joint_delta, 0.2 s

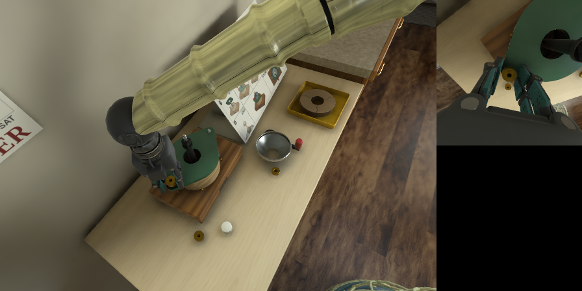R joints 130 0 36 77 -31 -62 83, 836 69 144, 0 -1 -100, -67 -74 0, 33. Torso joints 575. Camera 526 183 675, 41 -41 -82, -80 -58 -12

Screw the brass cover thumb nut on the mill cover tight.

R472532555498432472254499 T501
